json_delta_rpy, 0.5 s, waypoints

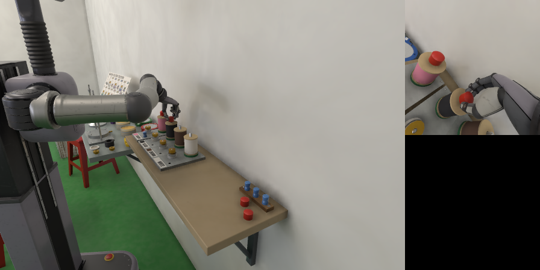R 424 239 114, 1 4 -100, 84 54 3, 18, tips 13 23 104, 21 54 106, 5 54 104, -9 37 46. Base. Camera 491 -835 462, 7 92 -38, 100 -7 -1

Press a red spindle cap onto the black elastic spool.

{"arm": {"position": {"x": -0.4, "y": 0.2, "z": -17.6}, "rotation": {"roll": -0.4, "pitch": 0.4, "yaw": 0.0}, "grip": 0.03, "thumb": {"thumb_x": 2.9, "thumb_y": 30.5, "thumb_z": -12.5}, "index": {"index_x": -3.0, "index_y": -16.0, "index_z": -6.0}, "middle": {"middle_x": -1.0, "middle_y": -13.0, "middle_z": -5.0}, "ring": {"ring_x": 0.0, "ring_y": 0.0, "ring_z": 1.0}}}
